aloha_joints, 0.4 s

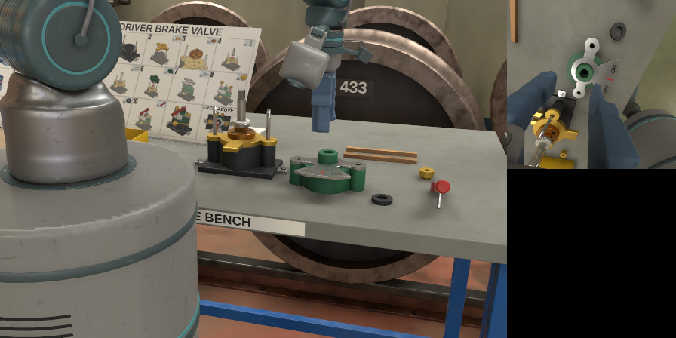R joints 48 29 115 -1 36 -124, 354 -361 977, -2 0 -100, -97 22 2, 56. Torso joints 247. Camera -670 -273 1251, 94 3 -33, 4 -100 1
[0.833, 0.512, 2.004, -0.019, 0.634, -2.162, 0.63, 0.247]

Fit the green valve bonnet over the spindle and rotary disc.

[0.859, 0.567, 1.995, -0.022, 0.584, -2.181, 0.63, 0.247]
